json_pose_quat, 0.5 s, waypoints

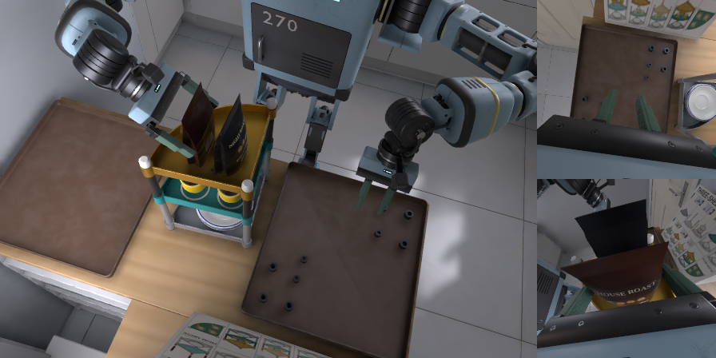R 506 -64 1253, -5 81 -59, 100 7 0, 110. L 459 304 1112, 42 0 -91, -1 -100 -1, 34. Base. Camera 912 201 1931, -46 -13 -88, -37 93 5
{"right": {"position": [0.506, -0.064, 1.253], "rotation": [0.331, -0.608, -0.651, -0.311], "gripper": 0.110}, "left": {"position": [0.459, 0.304, 1.112], "rotation": [0.003, -0.976, 0.005, -0.216], "gripper": 0.034}, "base": [0.000, 0.000, 0.000]}

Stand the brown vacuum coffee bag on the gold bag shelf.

{"right": {"position": [0.504, -0.134, 1.293], "rotation": [0.330, -0.608, -0.652, -0.311]}}
